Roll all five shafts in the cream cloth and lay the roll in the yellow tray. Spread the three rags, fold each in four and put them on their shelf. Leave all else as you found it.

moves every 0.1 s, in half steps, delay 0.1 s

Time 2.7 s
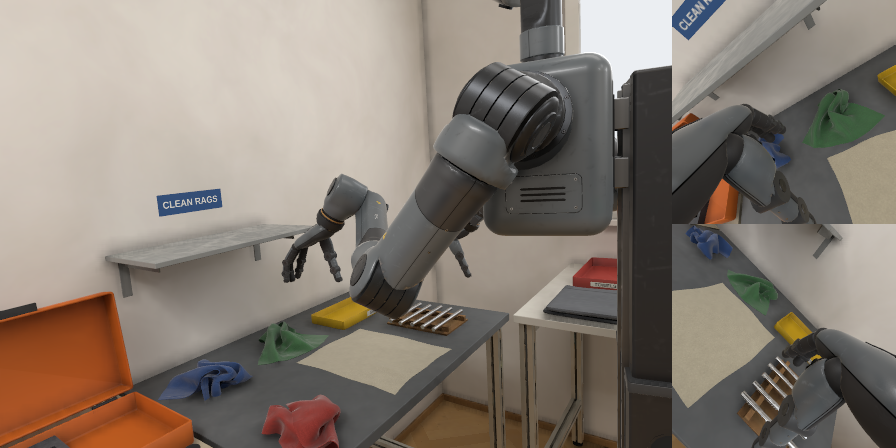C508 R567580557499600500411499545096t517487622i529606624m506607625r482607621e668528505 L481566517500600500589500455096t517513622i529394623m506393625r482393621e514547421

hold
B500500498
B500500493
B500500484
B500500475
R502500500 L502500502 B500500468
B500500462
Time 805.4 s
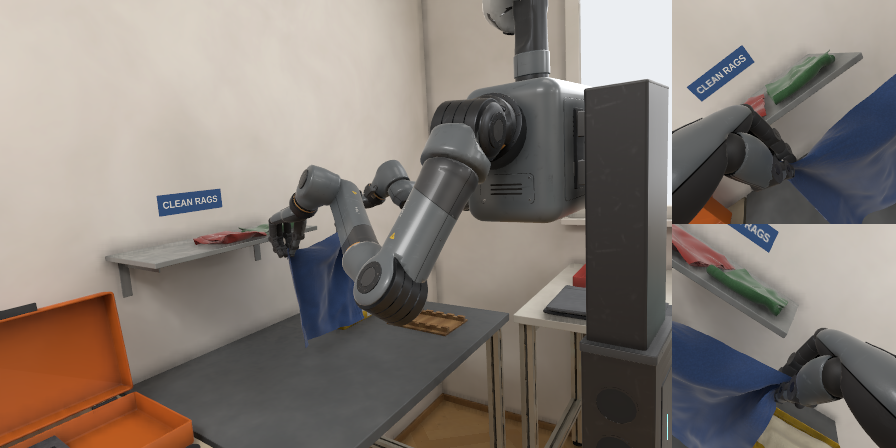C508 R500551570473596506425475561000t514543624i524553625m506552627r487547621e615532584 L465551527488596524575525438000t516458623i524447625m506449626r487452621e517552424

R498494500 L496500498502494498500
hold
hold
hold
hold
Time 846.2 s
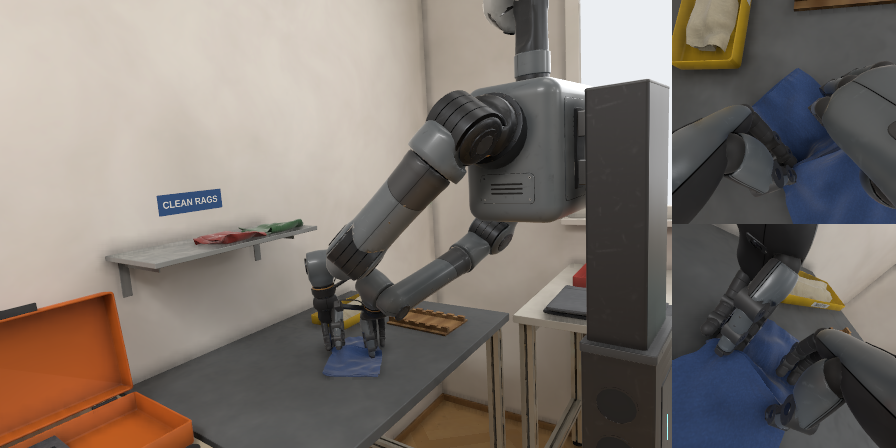C508 R512622537500600500502500600035t517520624i526571625m506571624r485571621e594553542 L491620540509582443499443418000t515465624i524449625m506447625r487452621e505543464

Rt500505500i500495500m500495500r500495500
Rt500505500i500495500m500495500r500495500
Rt501506500i500495500m500495500r500495500
Rt501506500i500495500m500495500r500495500
Rt501507500i499494500m500495500r500495500
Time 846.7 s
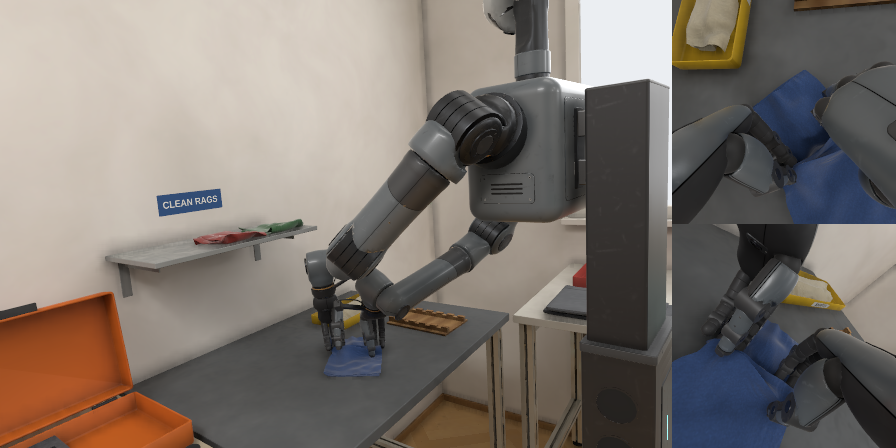C508 R511622537500600500502500600022t516525624i525564625m506563624r486563621e594553542 L491620540509582443499443418000t515465624i524449625m506447625r487452621e505543464

Rt500507500i499494500m500495501r500495500
R504510504t500507499i499494499m500495500r500495500
Rt500507500i499494500m500495500r500495500
Rt501507500i499495500m500495500r500495500
Rt501504500i499495500m500495500r500494500
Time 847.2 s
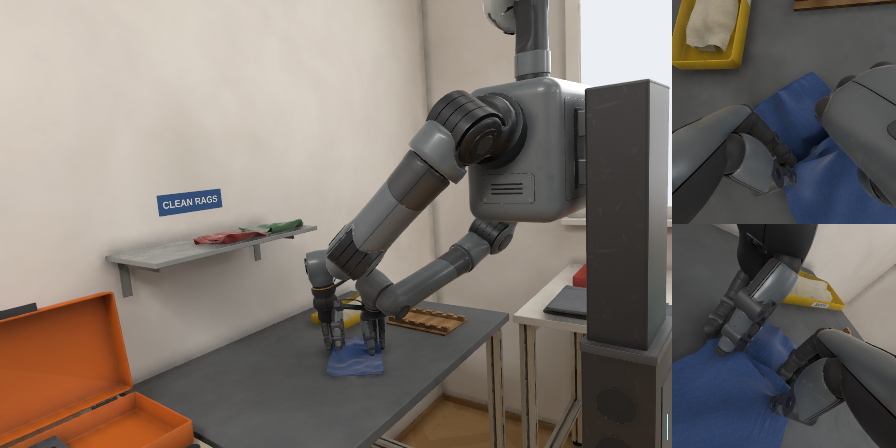C508 R512621537500600500502500600006t516533625i524556625m506555625r487555621e594553542 L491620540509582443499443418000t515465624i524449625m506447625r487452621e505543464

R502508504t501501499i499493499m500494500r501494500
Ri499493499m500499500r500495500
Rt502517496i499492497m500497498
Rt503529490i499488494m500494496
R504508500t505536484i499484491m500492495
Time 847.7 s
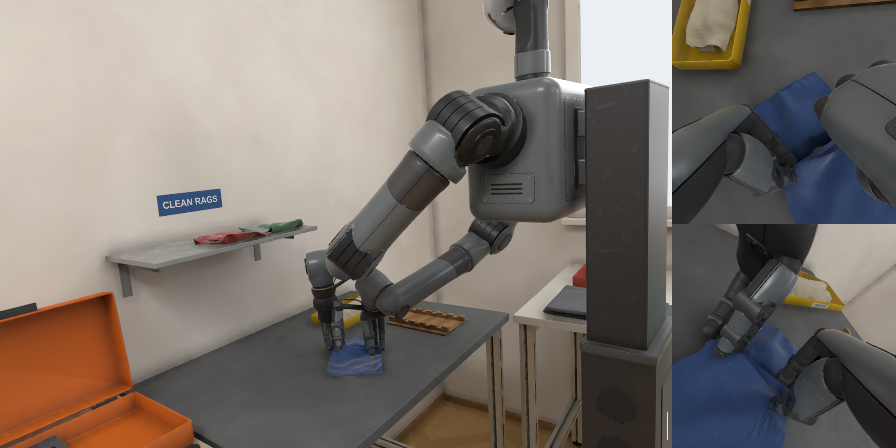C508 R511622537500600500502500600002t516534624i524551625m506552625r487548621e594553542 L491620540509582443499443418000t515464624i524449625m506447625r487452621e505543464

Rt505534485m500491495
R502508502
R502508504
hold
hold
R504510504
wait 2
R502508504
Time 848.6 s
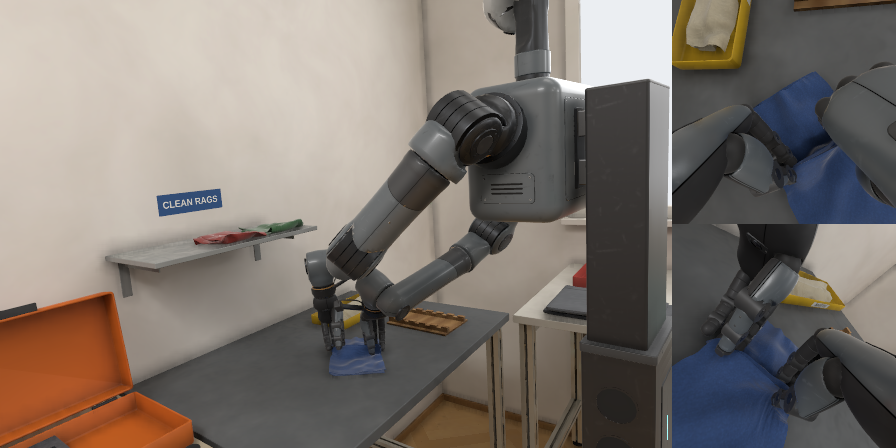C508 R511622537500600500502500600000t516536624i524553625m506553624r487548621e594553542 L491620540509582443499443418000t515464624i524449625m506447625r487452621e505543464

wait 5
R504500504500502502500 L500496502500502502500
R504490504500502504500 L500490502
R502480502500500504500 L502484500500504504500
R500472500500500504500 L502478498500506506500
R500470498502502504500 L500474498
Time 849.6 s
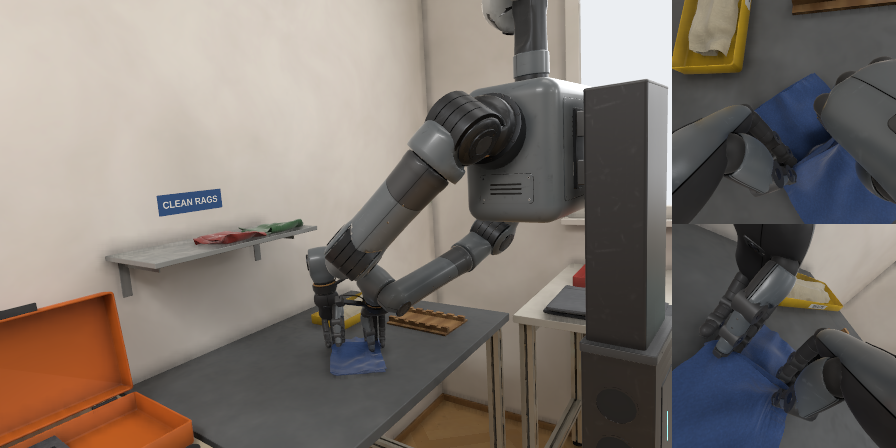C508 R512618538497600500503500600000t516537624i524554625m506554625r487548621e596554544 L491616540504582443498443418000t515464624i524449625m506447625r487452621e504542463

R500470500 L500474498500504500500
R500472500502504500500 L500476498502504500500
R500474502504504500500 L500480498
R500478500 L500484500500502500500
R500484500502502500500 L500486500e486488497
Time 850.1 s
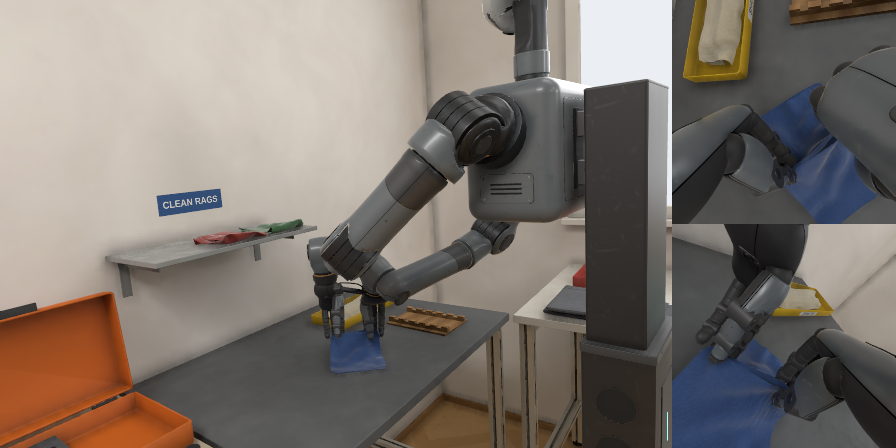C508 R512610538495600503505498600000t516537624i524554625m506554625r487548621e596554544 L491610540502583444496444417000t515464624i524449625m506447625r487452621e502541461

R500490500 L500492500e488488497
L500498500
hold
hold
hold
R500488500 L500488500502502500500
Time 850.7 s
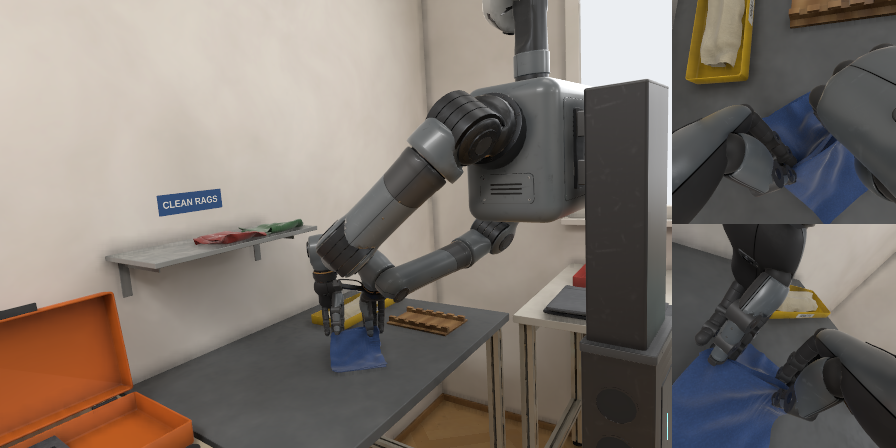C508 R512609538496600503506497600000t516537624i524554625m506554625r487548621e596554544 L491609540502583444496444417000t515464624i524449625m506447625r487452621e501540461

R500476500502500500500 L500474500
R500464500504502500500 L500462498502500500500
R500454498504502500500e494494510 L500454498504502500500
R500448498504500500500e491492512 L500446498e479480485
R498446498504500500500e494494502 L500444496504502498500e477476485
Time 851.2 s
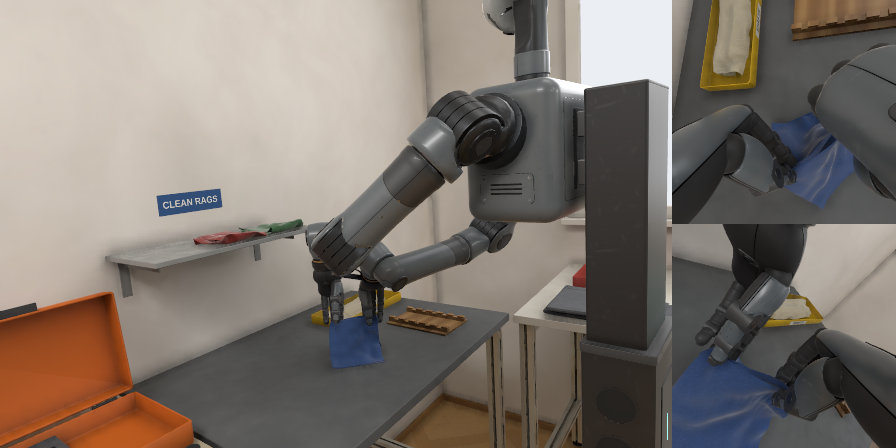C508 R512599538495600506506494600000t516537624i524554625m506554625r487548621e595552546 L491599540501584446495446416000t515464624i524449625m506447625r487452621e498537457

R498444496506498500500e501508472 L500442494506500498500
R498444494508496498500e513524438 L498444492508496498500
R500450494512492499500e513522438 L497446488510492500500
R500456494514490499500e508512458 L497452484512488499500
R498460494514488501500e503506478 L497458484512486499500
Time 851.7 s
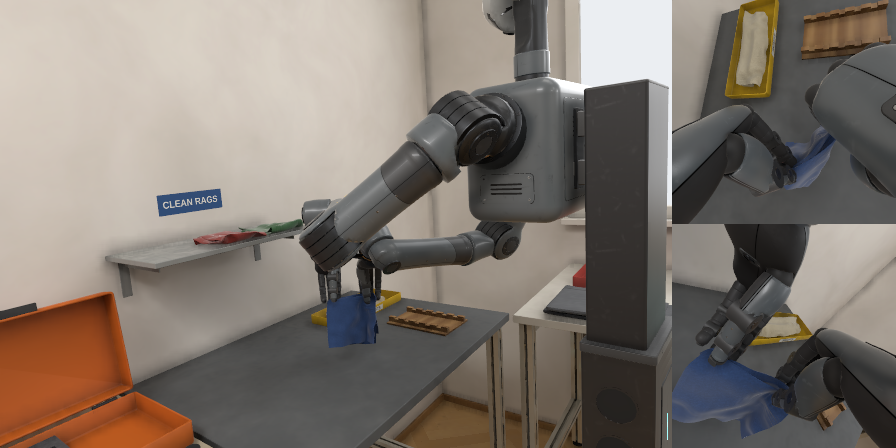C508 R511584537495599514501486599000t516537624i524554625m506554625r487548621e597556535 L490584537504589454499454411000t515464624i524449625m506447625r487452621e494534449

R496464494514486501500e502502492 L495462486512486501500
R494466494514486501500e500500498 L495464484512486501500
R494464492514486501500e498500500 L495462482514486501500
R495464488514486501500e498500500 L495462480514486501500
R495462486514486501500i498480491e496498502 L495462478514486501500
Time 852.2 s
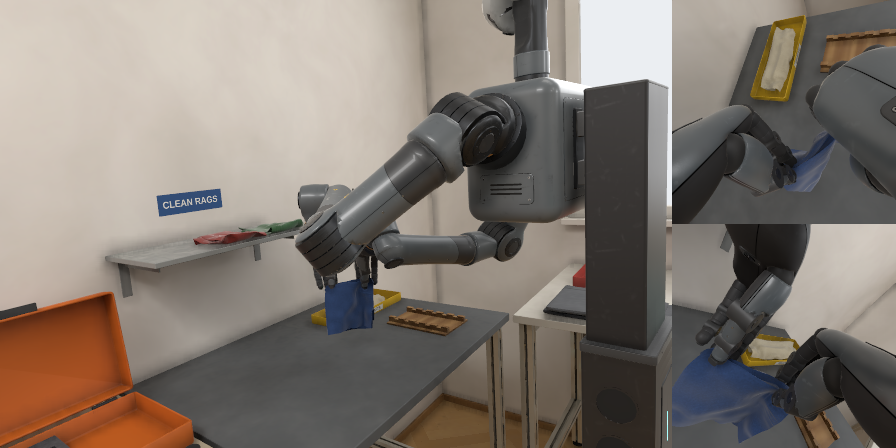C508 R510573535491596527487472595000t516537624i524554625m506554625r487548621e597556534 L489573533509594469513468406000t515464624i524449625m506447625r487452621e494534438

R495462486514486503500e496496504 L495462476514486501500
R493462488514486503500e496496506 L495462476512486503500
R493460488514486503500 L495462476512486503500
R493460486512486503500 L493462476514486503500
R493462486512486503500 L493462476514488503500
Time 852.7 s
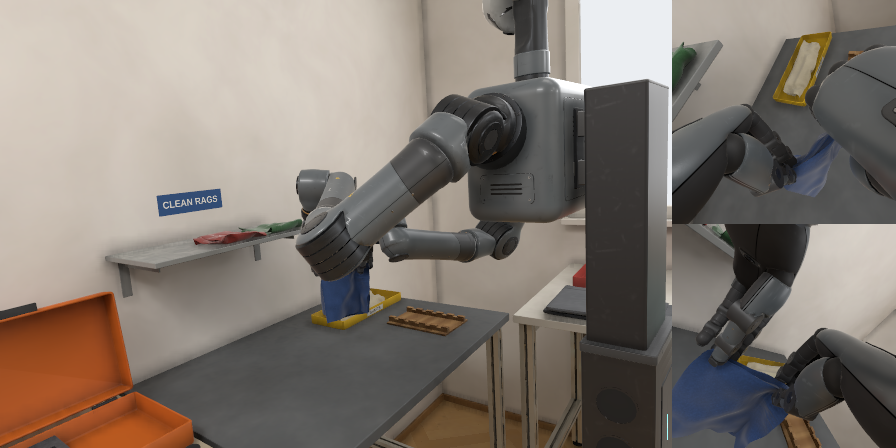C508 R508562532485592537476460588000t516538623i524554625m506554625r487548621e595555536 L487562526510598483526481405000t515464624i524449625m506447625r487452621e496532425

R493462486514486505500 L495462476512488505500
R495466488512488505500 L495466478512488505500
R496470490510490502500 L497470482510488502500
R496478494508492502500 L497478486508492502500
R498484496504494502500 L498484490506494502500
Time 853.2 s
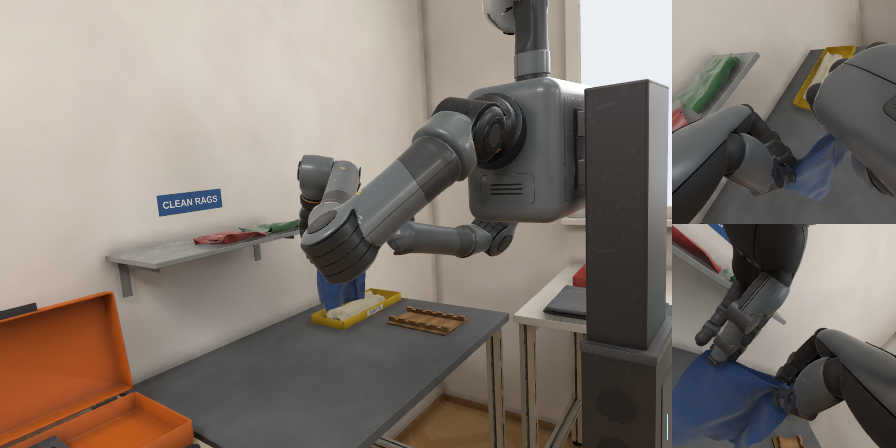C508 R506554529478587544469451582000t516538623i524554625m506554625r487548621e593553538 L486555522508599493535490407000t515464624i524449625m506447625r487452621e499531416

R498492498502496502500
hold
R500500500 L500500500
hold
hold
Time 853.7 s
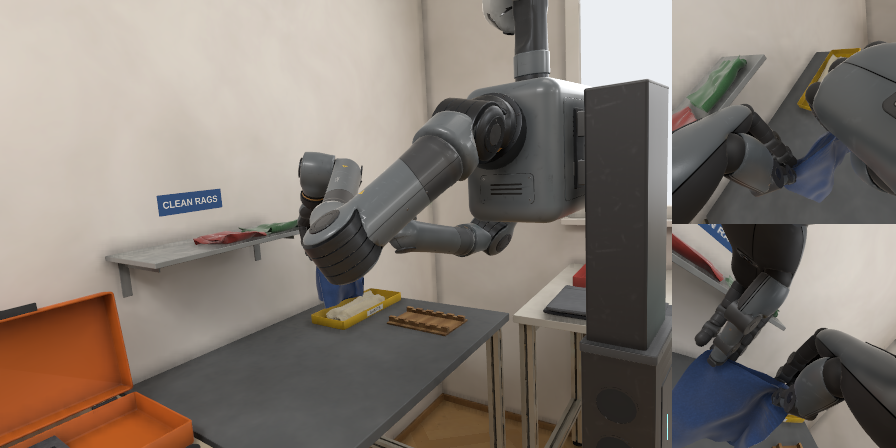C508 R506553529477587544468450581000t516538623i524554625m506554625r487548621e593553539 L486554521508600494536492407000t515464624i524449625m506447625r487452621e499531415

hold
hold
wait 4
B501500502
B503500510
B508500524
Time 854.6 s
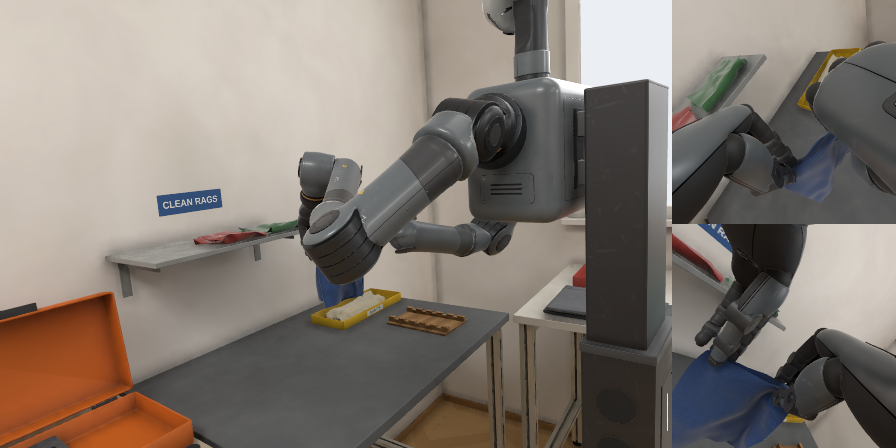C508 R505553528476587544467450580000t516538623i524554625m506554625r487548621e592553539 L485553520508600494538492408000t515464624i524449625m506447625r487452621e499531415

L498500500 B514500539
R496502498 L494502498 B518501551
B521501561
B524502568
R500498498 B526502571
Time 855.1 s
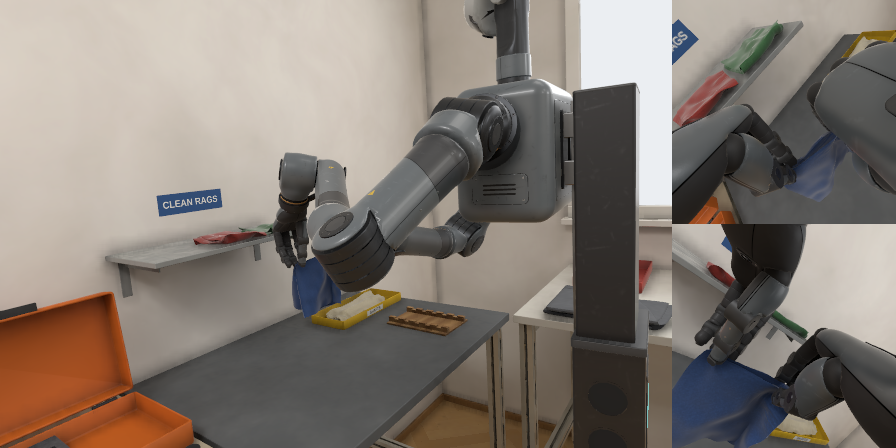C508 R488553513468587539452450572000t516538623i524554625m506554625r487548621e570553541 L470554502509600496555492417000t515464624i524449625m506447625r487452621e505531401

B527502572
B526502569
B524502566
B521501558
B517501547
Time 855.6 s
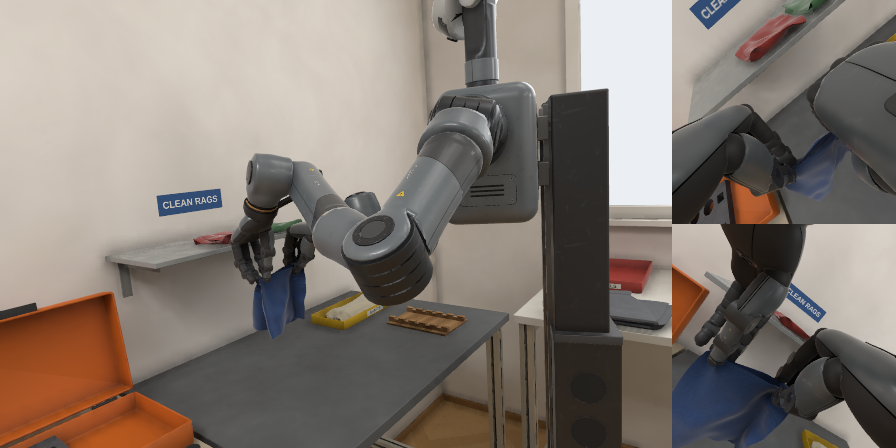C508 R469553489460587529435450558000t517538623i524554625m506554625r487548621e543553538 L455554474510599498574491433000t515463624i524449625m506448625r487452621e515531385

B513501535
L504498502 B508501522
R502500504
L502498504
hold
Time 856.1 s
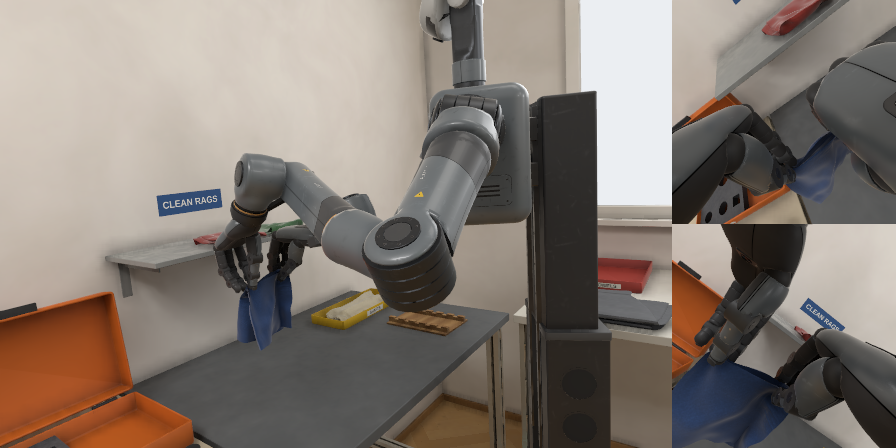C508 R466553482458587526431450553000t517538623i524554625m506554625r487548621e535553536 L453554466510599499579492439000t515463624i524449625m506448625r487452621e518531382

hold
R500500500
hold
hold
hold
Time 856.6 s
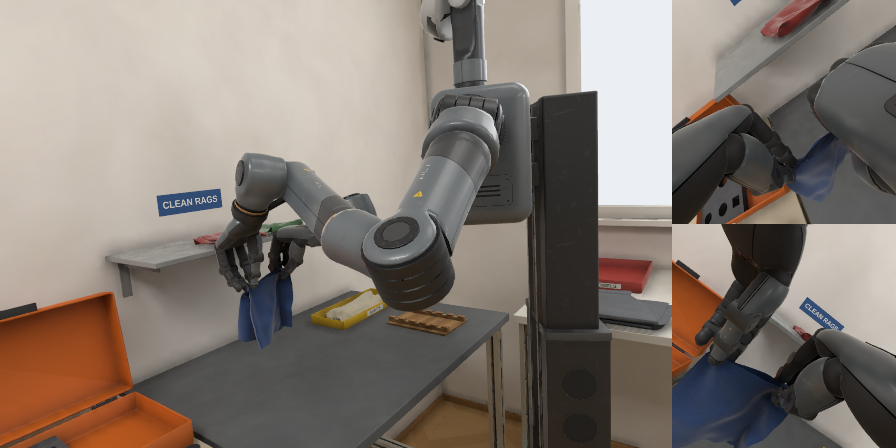C508 R466553482457587526431450553000t517538623i524554625m506554625r487548621e535553536 L453554466510599499579492439000t515463624i524449625m506448625r487452621e518531382

B500500500
hold
hold
R500496500 L500496500
R500484500e500484500 L500484500e500484500
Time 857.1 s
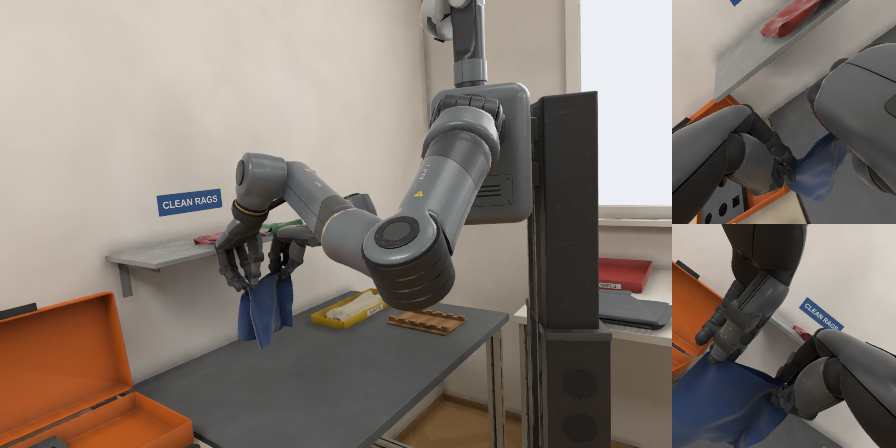C508 R466553482457587526431450553000t517538623i524554625m506554625r487548621e535553536 L453553466510599499579492439000t515463624i524449625m506448625r487452621e518531382

R500468500e500468500 L500468500e500468500
R502456500e500458500 L502456500e500458500
R502448500e498456498 L502448500e496456500
R500452500e498458500 L500452500e498456500
R500458500e500460500 L500458500e498458500
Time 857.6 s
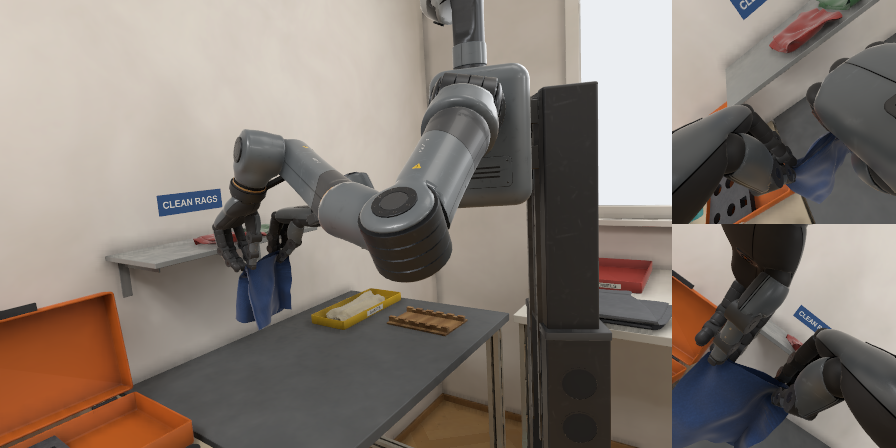C508 R466541482457587526431450553000t517538623i524554625m506554625r487548621e535542535 L453541466510600499579492439000t515463624i524449625m506448625r487452621e518520382

R500462502e500460500 L500462500e500460500
R500460502e500460500 L500460500e500460500
R502462500e500460500 L500462500e500462500
R502462500e500460500 L500462500e500462500
R500462500e500460500 L502462500e500462500
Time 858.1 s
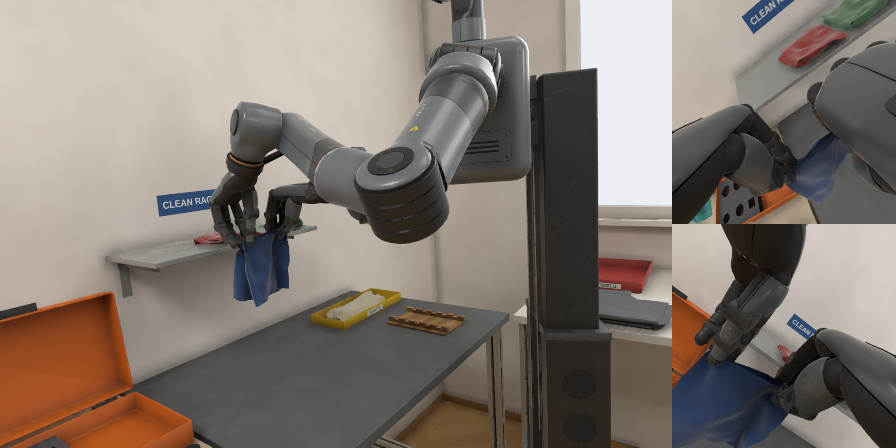C508 R466530482457587526431450553000t517538623i524554625m506554625r487548621e535531535 L453531466510600499579492439000t515463624i524449625m506448625r487452621e518509382

R500466500e502462502 L500468500e502462500
R500480500e504470502 L500480500e504470500
hold
hold
hold
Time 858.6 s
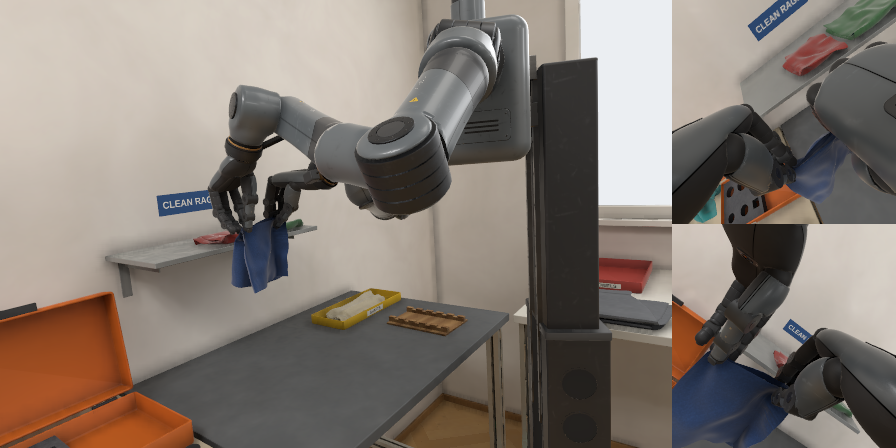C508 R466526482458587526431450553000t517538623i524554625m506554625r487548621e535526536 L453526466510599499579491439000t515463624i524449625m506448625r487452621e518503382

hold
hold
hold
hold
hold
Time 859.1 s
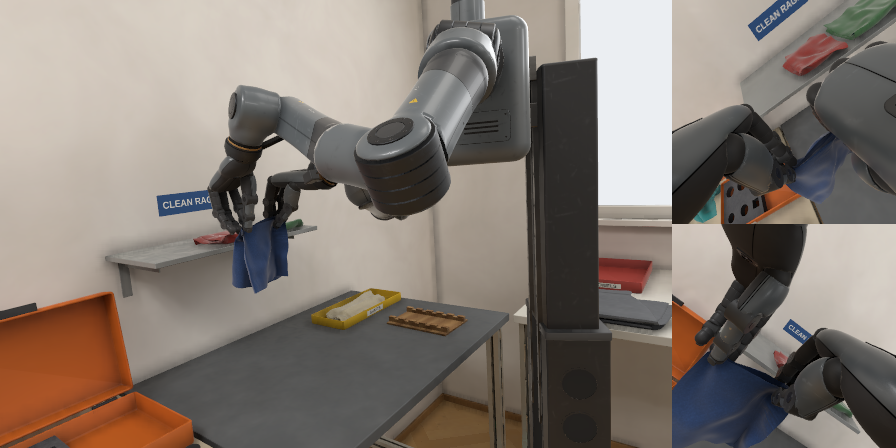C508 R466526482457587526431450553000t517538623i524554625m506554625r487548621e535526536 L453526466510600499579492439000t515463624i524449625m506448625r487452621e518503382

hold
hold
hold
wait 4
R492490502 L492490502
R484482503502500502500e480486503 L484482503502500502500
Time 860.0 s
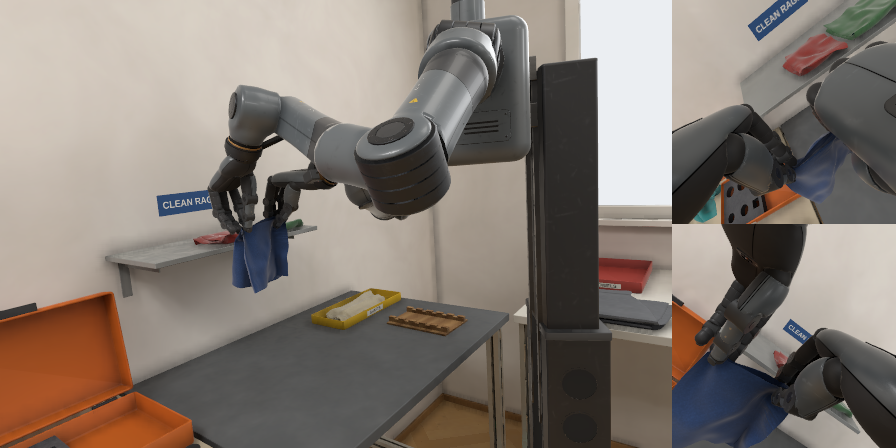C508 R466526482457587526431450553000t517538623i524554625m506554625r487548621e535525535 L453526466510599499579491439000t515463624i524449625m506448625r487452621e517503382

R476474505504500504500e470480505 L476474505504500504500
R470468507504502504500e470478501 L470468507504502506500
R462460506504502506500e466474499 L462460508504502506500
R456454508506502508500e460468502 L456454508506502508500
R451452512506500508500e456462508 L451452512508500508500
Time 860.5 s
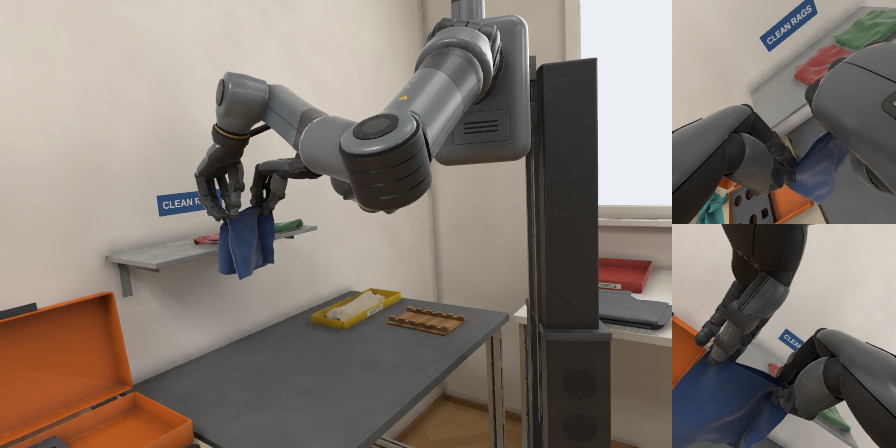C508 R457517484454584530434445552000t517538623i524554625m506554625r487548621e526518536 L444517468505600502578497438000t515463624i524449625m506448625r487452621e511501385

R449452516506500508500e453458514 L449454516508500508500
R447456522508500508500e461462514 L447456520506500510500
R447460526508500508500e471470515 L447460524508500510500
R445466530506500508500e477474517 L447466530508500508500
R445472534506500510500 L445472534508500508500
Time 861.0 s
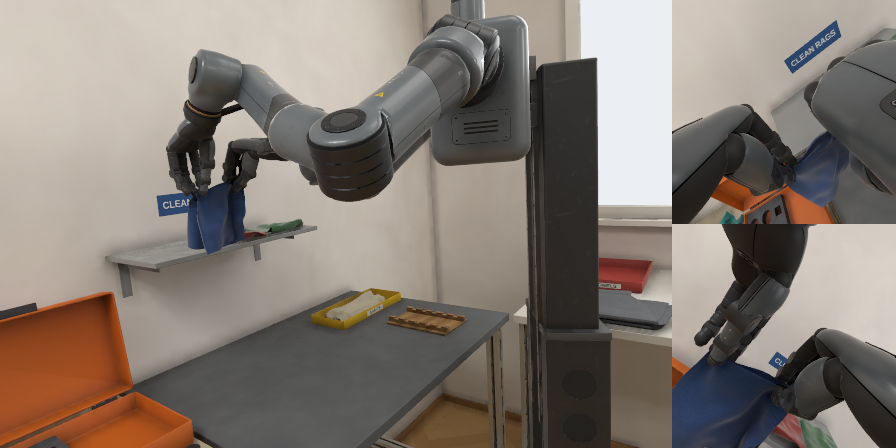C508 R443505489448578535439437549000t517538623i524555626m506554625r487548621e516509540 L430505473497600509578508438000t515463624i524449625m506448625r487452621e501498392

R444478538506500510500 L444478538506500510500
R444486542506500508500 L442484540506500508500
R444494544506500506500e483476531 L444492542506500506500
R444496546506500506500e485476533 L444498544506500508500
R444498548504498506500e491484528 L444500546506500508500
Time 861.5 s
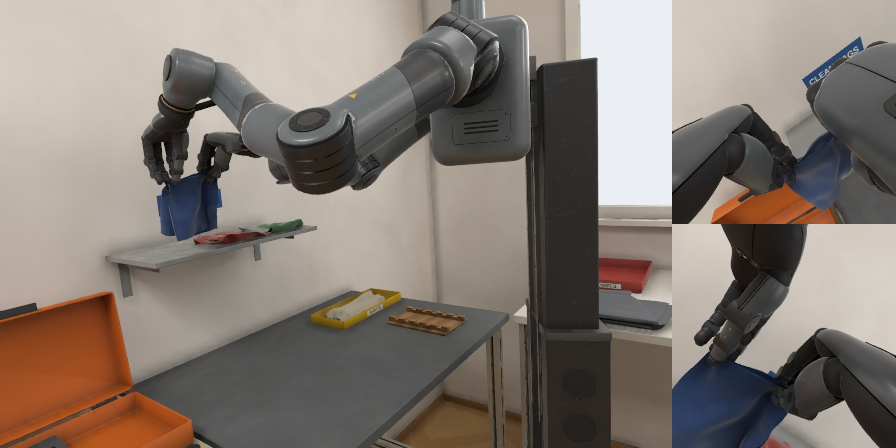C508 R427501500443572540444430545000t517538623i524555626m506554625r487548621e512503547 L414501484491599514577516438000t515463624i524449625m506448625r487452621e492496404

R446500548504498506500e495488524 L446500546506500506500
R446500546504500506500e493486520 L446500546506500506500
R446500546504500506500e491484516 L446500546504500506500
R446502546504500506500 L444500544504498506500
R446502546504500506500m500489495 L444502544506498508500
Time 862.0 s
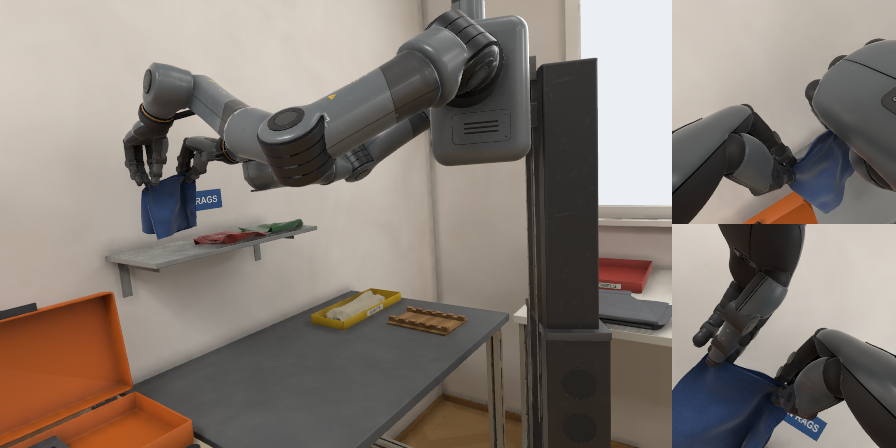C508 R410501514439567543448425542000t517538623i524555626m506554625r487548621e510499552 L396501498485597519576523439000t515463624i524449625m506448625r487452621e484493418

R446504546504498506500 L446506546506500508500
R446506546504498506500 L446506544506500506500
R450508544504500504500 L448508542504500506500
R454508538504500504500 L452510538504500506500
R463510530504500504500 L461510530
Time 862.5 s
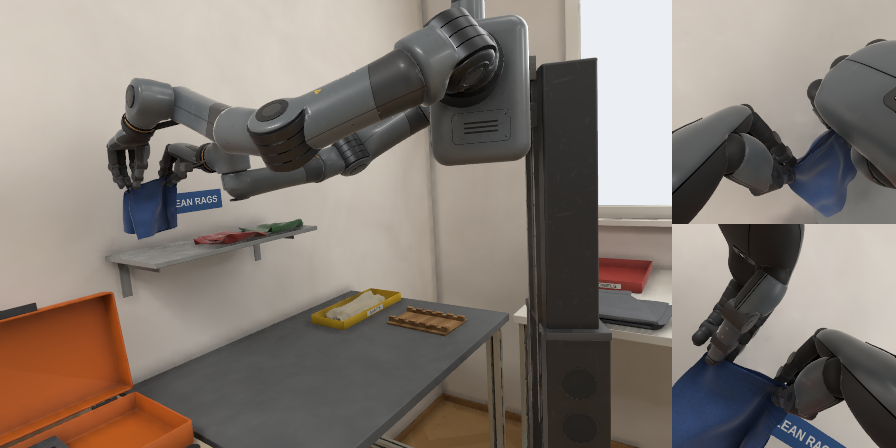C508 R395502526436562545452422539000t517538623i524555626m506554625r487548621e508496552 L382503510480595523574530440000t515463624i524449625m506448625r487452621e479487433

R471510525504500504500 L469510525504498504500
R477506517 L475506517
R485502513 L484504511
R494500508 L492502506
L498500502500500502500
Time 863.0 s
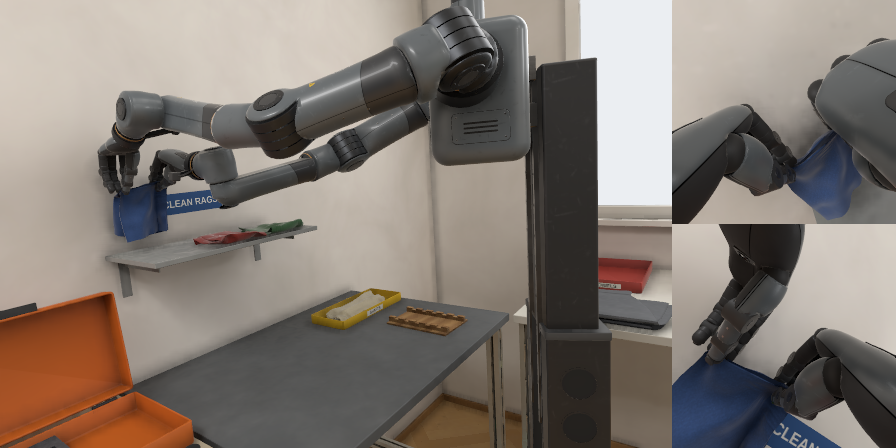C508 R389504530435560546453420538000t517538623i524555626m506554625r487548621e507494550 L376504514479595524574532441000t515463624i524449625m506448625r487452621e478483442

hold
L502500498
hold
hold
R500500500
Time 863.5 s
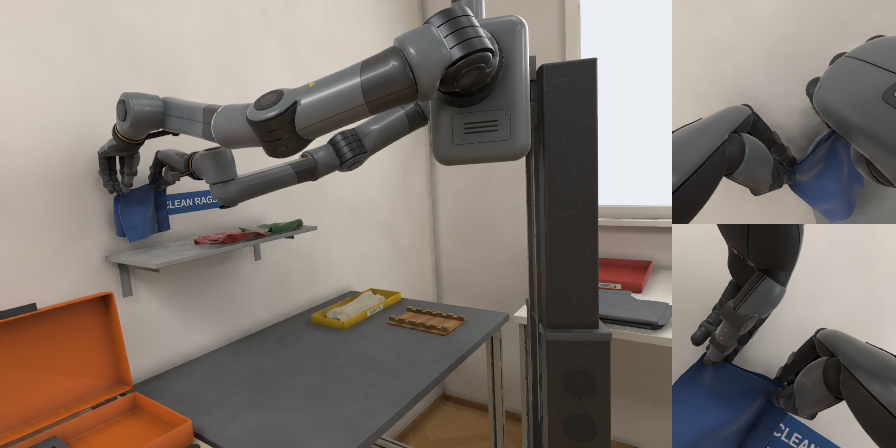C508 R389504530435560546453420538000t517538623i524555626m506554625r487548621e507494550 L376504514478595524574532441000t515463624i524449625m506448625r487452621e478483441

hold
hold
hold
hold
R502510498502500502500 L500510498
R502522498 L502520498502500500500
